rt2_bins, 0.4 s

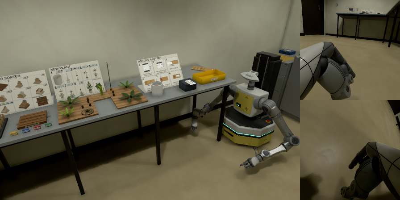R 598 -231 106, 18 -25 -95, 51 85 -13, 32, tips 13 16 134, 16 82 136, 7 47 80, -11 43 72. L 531 418 115, 61 -47 -64, -78 -50 -38, 0, tips 23 -48 87, 19 -52 135, 7 -47 80, -11 -43 71. Base. Camera 1794 1252 1530, -36 -80 -47, -90 44 -5

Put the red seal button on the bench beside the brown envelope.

0 149 54 129 105 101 84 206 128 126 128 128 125 128 128 128 127 128 128 128 128 128 128 128 128 128 255 128 128 128 128 128 128 128 128 128 128 128 128 128 128 128
